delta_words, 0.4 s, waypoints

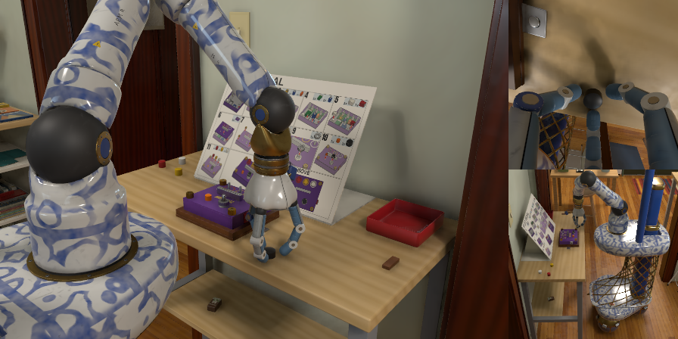R 28 416 744, -1 100 0, 56 1 -83, 34, tips 0 -25 146, 22 13 147, -22 13 147. Base. Camera 432, 0 34 94, 100 0 0

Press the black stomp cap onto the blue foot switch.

R right 0 tipaway 0 close 3t500502500i498498500m502498500 B500500500
